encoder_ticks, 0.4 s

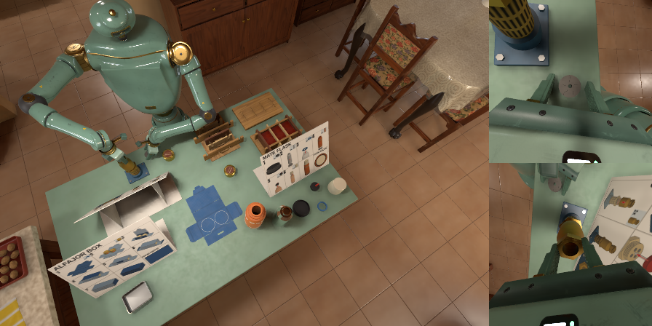R joints 104 26 -111 95 -108 86 -104, 477 -111 198, -1 0 -100, 57 82 -1, 42. L joints 46 22 -83 100 -153 60 -15, 360 -58 18, 12 -55 -83, -97 -23 1, 58. Torso joints 376. Base. Camera 1009 459 1303, -39 4 -92, 7 100 2
3231,2340,786,3127,823,3032,863,42,2575,2298,1101,3190,311,2732,1877,58,376,0,0,2048

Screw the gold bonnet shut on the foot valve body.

3220,2338,783,3123,818,3022,867,32,2576,2297,1101,3188,312,2732,1876,58,376,0,0,2048
